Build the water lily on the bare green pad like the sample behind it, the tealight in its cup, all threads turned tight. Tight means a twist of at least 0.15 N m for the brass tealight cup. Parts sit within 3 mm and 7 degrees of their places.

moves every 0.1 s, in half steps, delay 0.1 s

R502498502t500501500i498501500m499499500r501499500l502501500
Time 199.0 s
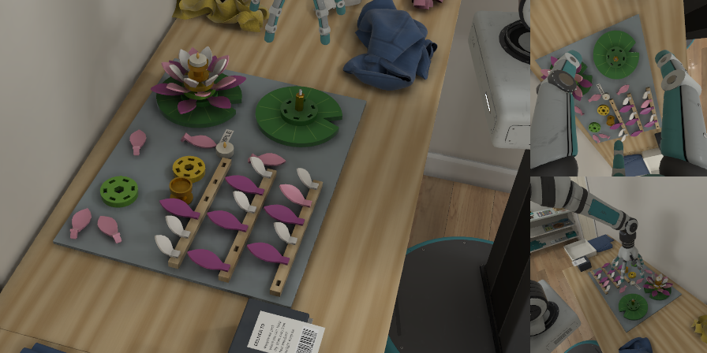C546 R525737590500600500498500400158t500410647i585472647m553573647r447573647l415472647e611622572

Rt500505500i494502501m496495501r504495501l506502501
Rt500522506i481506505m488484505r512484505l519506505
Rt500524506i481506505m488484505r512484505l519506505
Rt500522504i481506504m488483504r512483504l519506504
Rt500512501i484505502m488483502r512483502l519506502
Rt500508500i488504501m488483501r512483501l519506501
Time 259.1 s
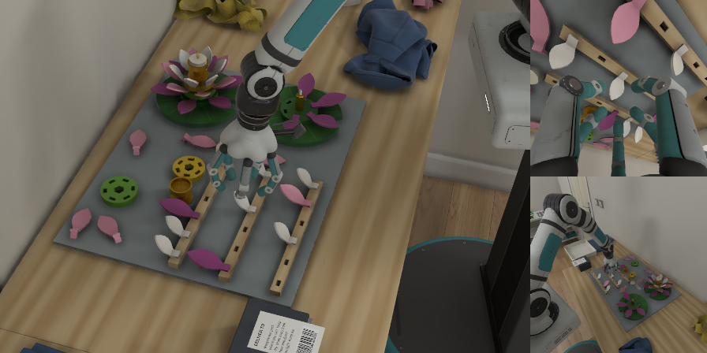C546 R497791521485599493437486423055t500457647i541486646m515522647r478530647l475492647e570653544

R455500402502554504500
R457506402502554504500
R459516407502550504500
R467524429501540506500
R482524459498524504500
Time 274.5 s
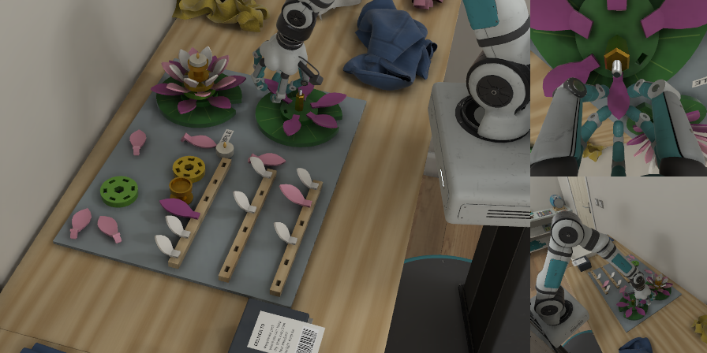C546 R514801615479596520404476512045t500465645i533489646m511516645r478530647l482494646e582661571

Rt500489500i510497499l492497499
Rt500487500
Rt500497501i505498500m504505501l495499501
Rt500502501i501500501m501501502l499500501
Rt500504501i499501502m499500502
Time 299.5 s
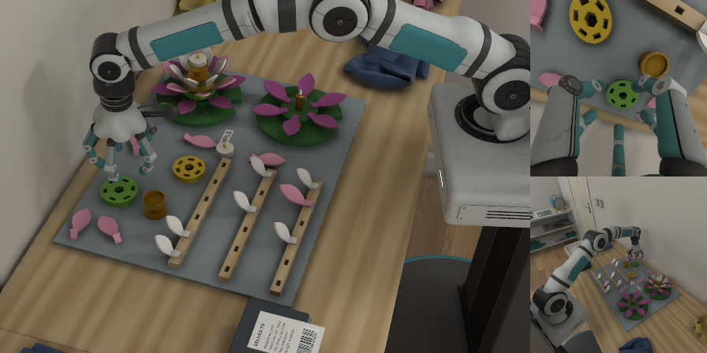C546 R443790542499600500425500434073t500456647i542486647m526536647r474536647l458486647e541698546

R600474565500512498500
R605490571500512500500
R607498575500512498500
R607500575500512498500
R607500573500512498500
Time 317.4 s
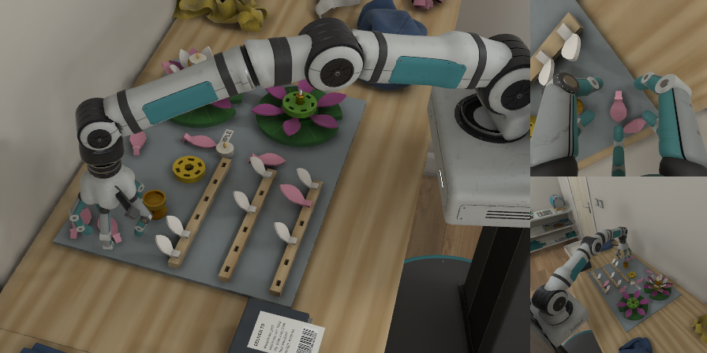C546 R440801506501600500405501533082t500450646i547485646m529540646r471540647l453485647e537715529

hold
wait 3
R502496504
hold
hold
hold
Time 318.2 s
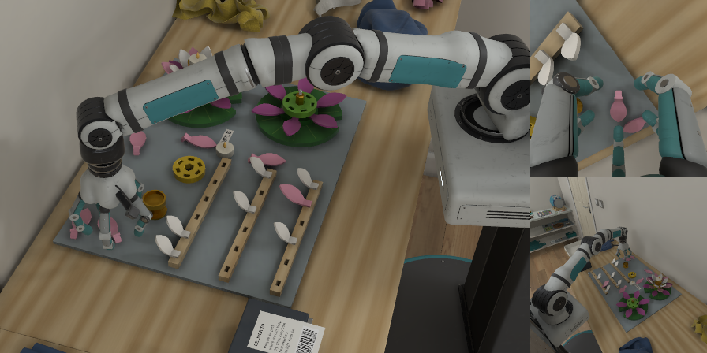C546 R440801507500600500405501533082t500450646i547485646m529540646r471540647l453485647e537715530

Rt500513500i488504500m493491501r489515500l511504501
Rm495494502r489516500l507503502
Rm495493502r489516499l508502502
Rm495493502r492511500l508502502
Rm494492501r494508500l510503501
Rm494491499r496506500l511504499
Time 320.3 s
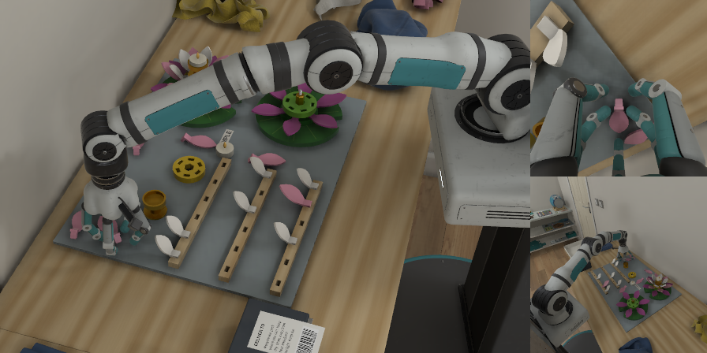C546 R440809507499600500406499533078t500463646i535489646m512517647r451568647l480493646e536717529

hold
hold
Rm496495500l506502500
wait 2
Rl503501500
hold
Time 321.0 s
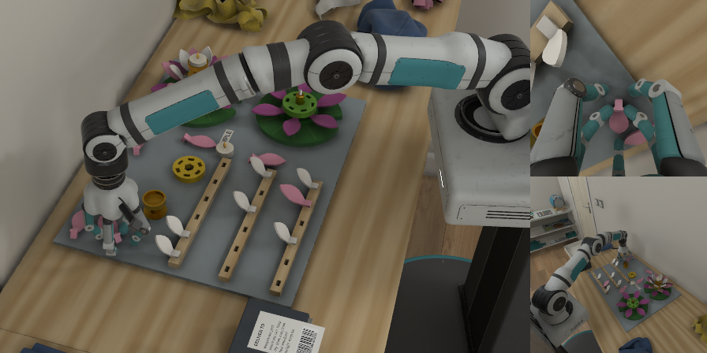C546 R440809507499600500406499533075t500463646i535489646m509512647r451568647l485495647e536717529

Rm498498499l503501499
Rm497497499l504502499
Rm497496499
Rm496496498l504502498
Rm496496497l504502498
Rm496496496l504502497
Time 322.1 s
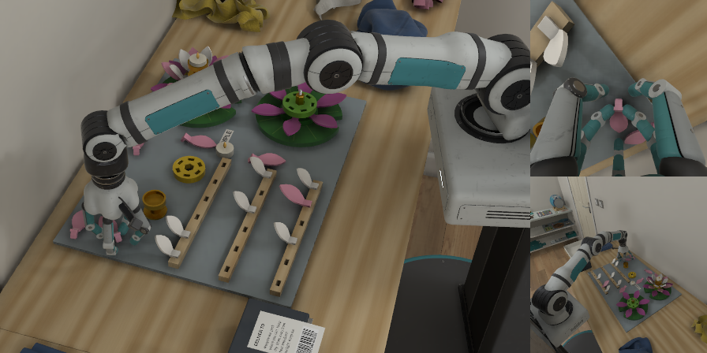C546 R441807507499600500406499533073t500463646i535489646m508511646r451568647l487495646e537713530

R546428546498506498500
R564418562496506498500
R575420573496506498500
R582430581496508498500
R586448586494510497500
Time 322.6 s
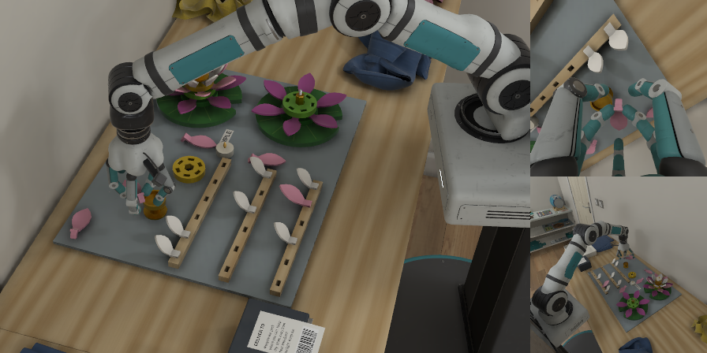C546 R456788522499600497408501538073t500463646i535489646m508511646r451568647l487495646e552683539

R591466592493510495500
R593484592495508494500
R593496592496508496500
R591500592496510496500
R591498592496510496500
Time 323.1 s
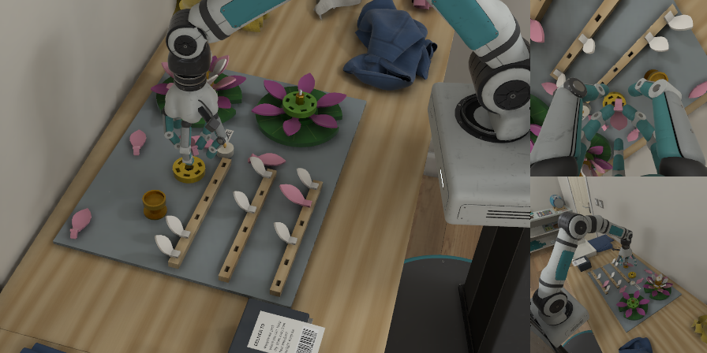C546 R481782546501600491411505546073t500463646i535489646m508511646r451568647l487495646e569666551

R593498590496508496500
R593498590494508497500
R591498590494508497500
R591498590495510494500
R591498590495510494500
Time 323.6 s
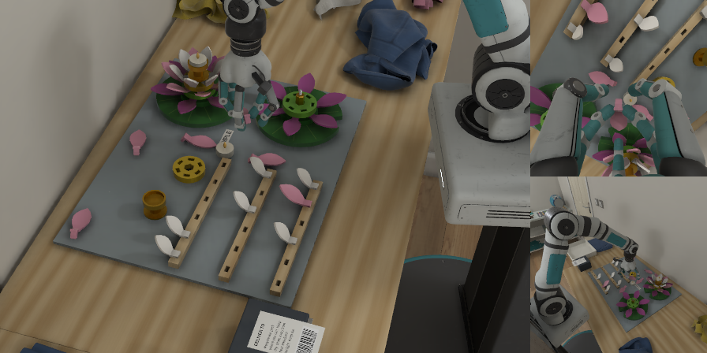C546 R506782571503599485416510553073t500463646i535489646m508510646r451568647l487495646e584658560

R591500590496508496500
R588500588498508496500
R575502573497508494500
R555506553498506496500
R533510533
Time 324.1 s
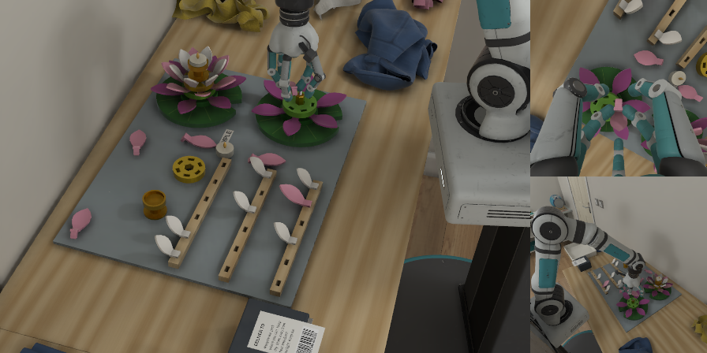C546 R527782591505598481421515559073t500463646i535489646m508510646r451568647l487495646e592656565

R513512515
R502510504
hold
hold
hold
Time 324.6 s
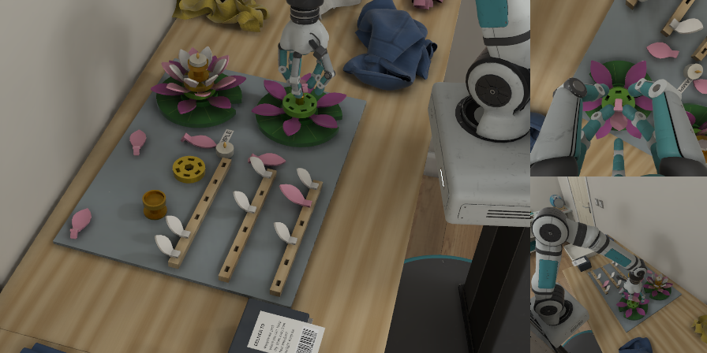C546 R531785596505598481421516560073t500463646i535489646m508510646r451568647l487495646e592656567

hold
R502500500
R502500498
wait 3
R500510500498500498500
R502520500
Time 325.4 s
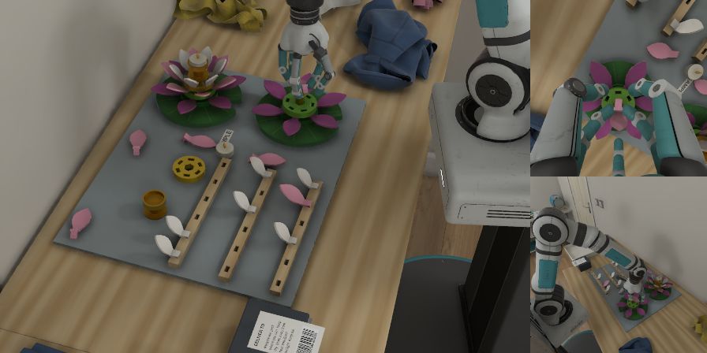C546 R531785595505598481421516560073t500463646i535489646m508510646r451568647l487495646e591656567

R502524500
R502522500
R502518500
R502514500
R500510500
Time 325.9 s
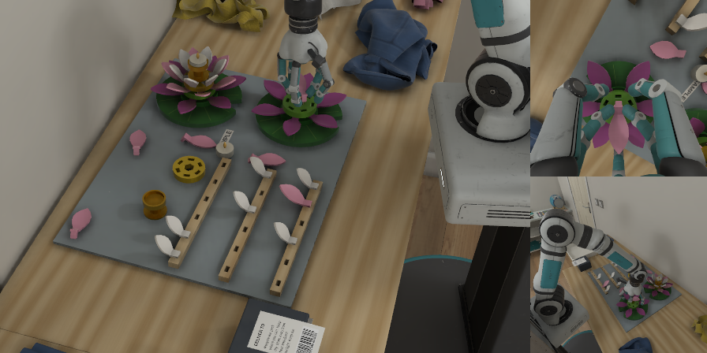C546 R531791595506598480421517559073t500463646i535489646m508510646r451568647l487495646e588658569

R500506500
hold
R502496500
R502486500
R502472504
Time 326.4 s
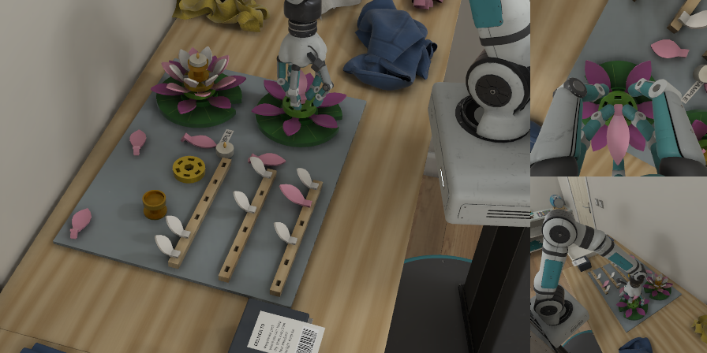C546 R531792595506598480421517559073t500463646i535489646m508510646r451568647l487495646e587658570

R497454514504500500500
R493446529508500499500
R488468543512500499500
R487498551512500499500
R489534537508500497500
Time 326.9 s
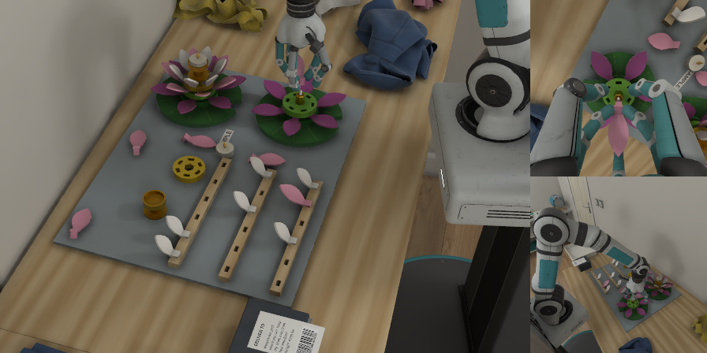C546 R529783602507599487422513561073t500463646i535489646m508510646r451568647l487495646e590657569

R495556516
R500552504502500500500
R502534500
R502516498502500502500
hold
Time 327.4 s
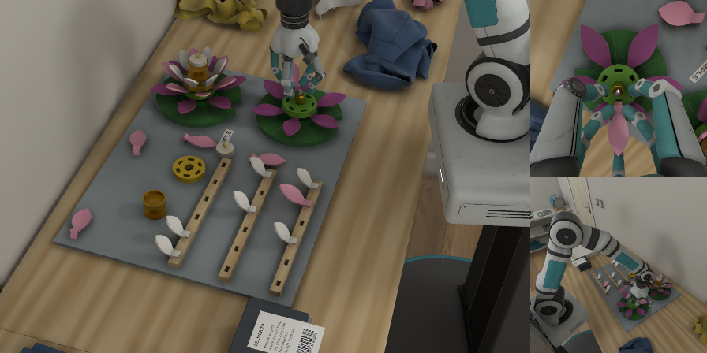C546 R528794606508599489422513561073t500463646i535489646m508510646r451568647l487495646e584661573

R502498500
hold
hold
R504502502500500502500
R505504506498498504500
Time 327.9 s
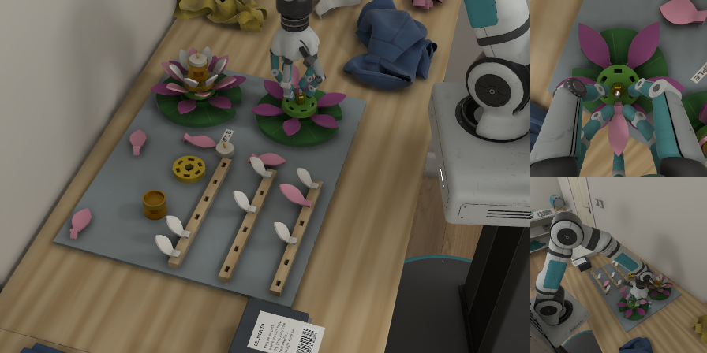C546 R528795606507599490422512561073t500463646i535489646m508510646r451568647l487495646e584661573

R503506506498498504500
R501508506
R500506504
R502504502
R502502500
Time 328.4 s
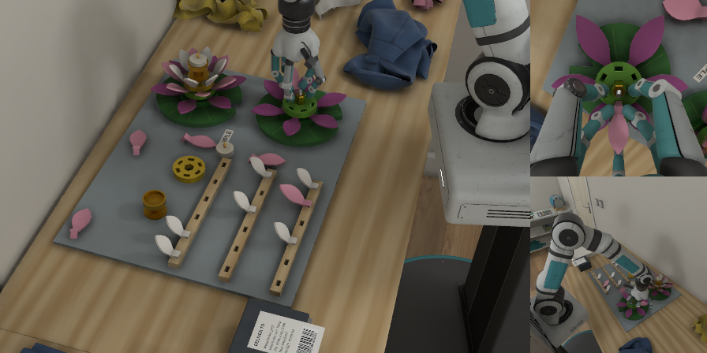C546 R527797608505599489421511560073t500463646i535489646m508510646r451568647l487495646e583662574

hold
hold
hold
R502500498
R504500496
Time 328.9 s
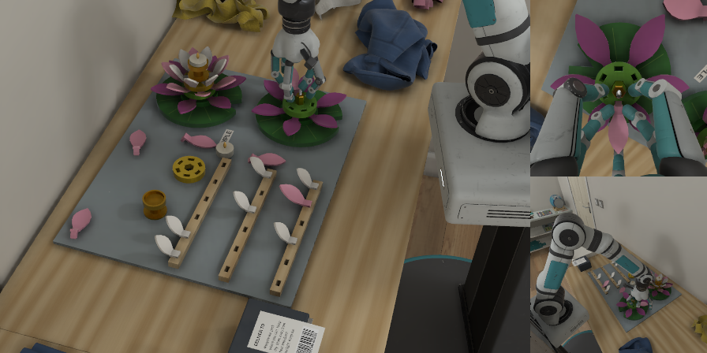C546 R527797607505599489421511560073t500463646i535489646m508510646r451568647l487495646e583662574

R504500496
R504500498
R502500498
hold
hold
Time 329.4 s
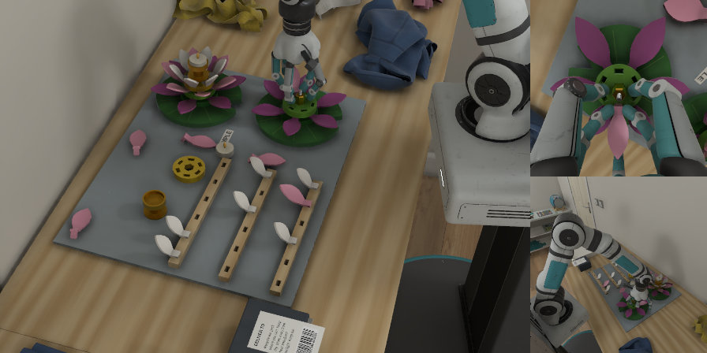C546 R528798607505599489421511560073t500463646i535489646m508510646r451568647l487495646e583662574

hold
Rm505507500l493498500
Rl492497500
Rl492497500
Rl497499500
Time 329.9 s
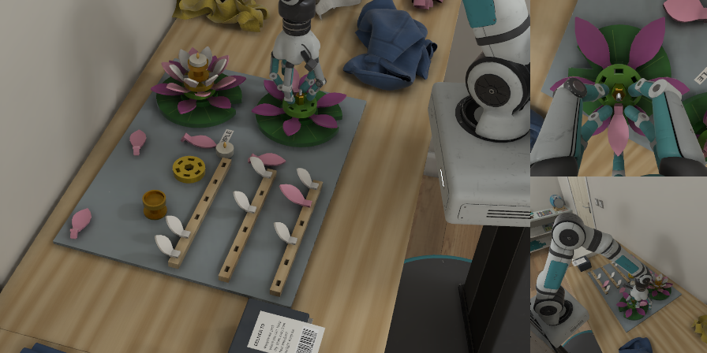C546 R528798607505599489421511560078t500463646i535489646m512516645r451568647l481493646e583662574

Rm500500501l501501501
Rm499498501l503502501
Rm498498501
hold
hold
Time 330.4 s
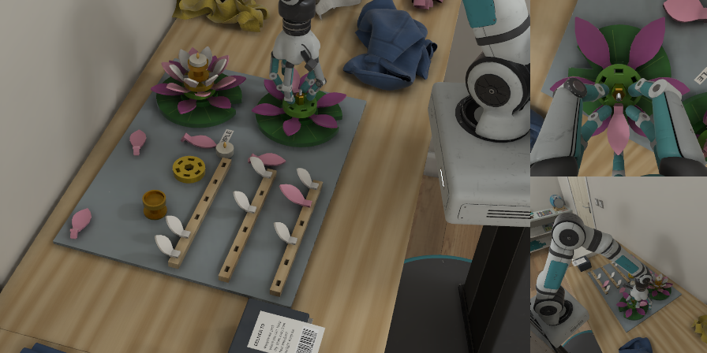C546 R528798607505599489421511560077t500463646i535489646m512516647r451568647l482494647e583662574

hold
R504488498506500503500
R504478496511500505500
R504480496
R502492498502500502500
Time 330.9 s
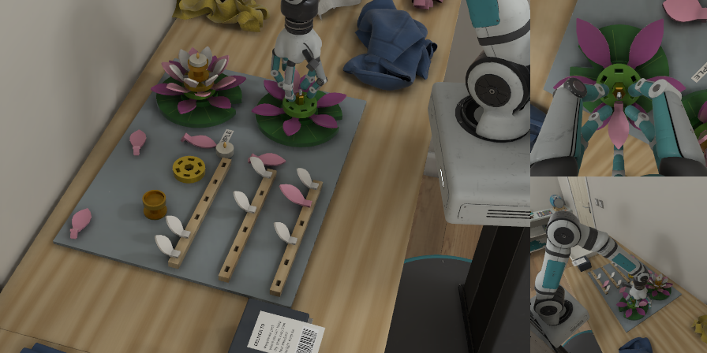C546 R528795606503600494421506561077t500463646i535489646m511515647r451568647l483494647e585660572

hold
R502500502
hold
hold
Rm495493499l508503499
hold
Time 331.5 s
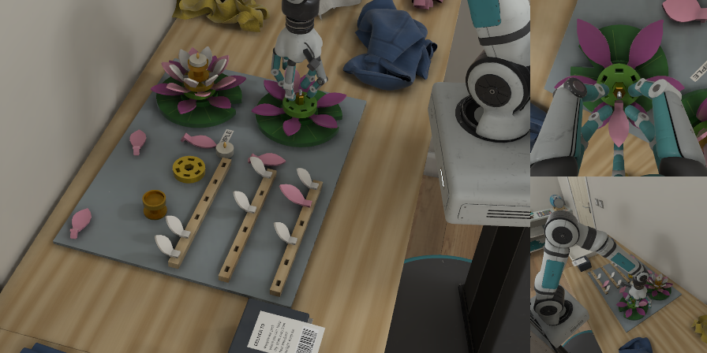C546 R528795606502600494421505561077t500463646i535489646m511515647r451568647l483494647e586659571

Rm495493499l508503499
Rm497495500l505501500
Rl503501500
hold
hold
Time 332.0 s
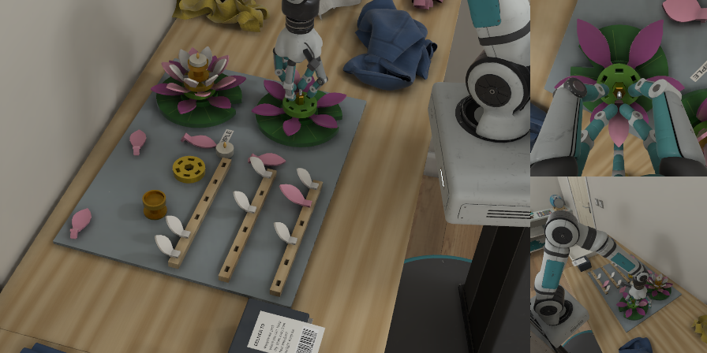C546 R528795606502600494421505561070t500463646i535489646m505507647r451568647l491497647e586659571

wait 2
R502502500
R502504500
R502506500
R502506498
R502504498
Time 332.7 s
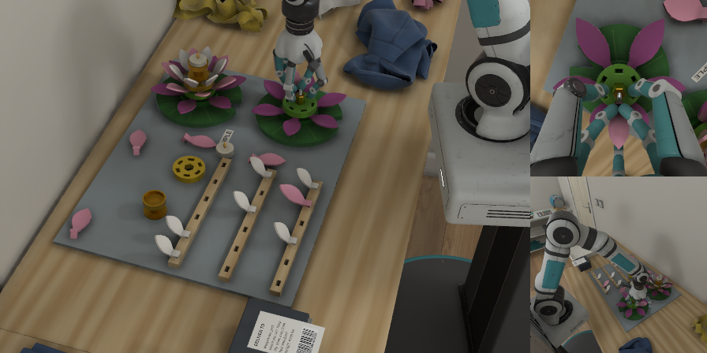C546 R528796606502600494421505561070t500463646i535489646m505506647r451568647l492498647e586660571

R502502498
hold
R502502500m499501500
hold
hold
